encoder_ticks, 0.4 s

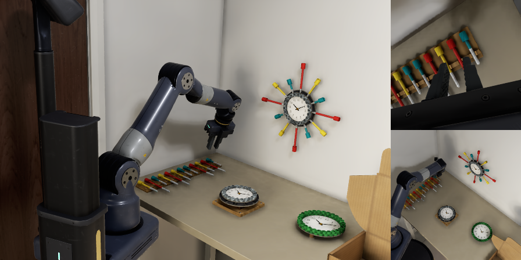R joints 16 51 58 23 69 -78, 649 -87 901, 18 33 -93, 81 -59 -5, 24. Torso joints 432. Camera -1163 -767 1607, 88 37 -31, 40 -92 4
2235,2623,2704,2314,2830,1161,24,432

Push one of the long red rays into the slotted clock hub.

2191,2677,2676,2298,2816,1047,24,432
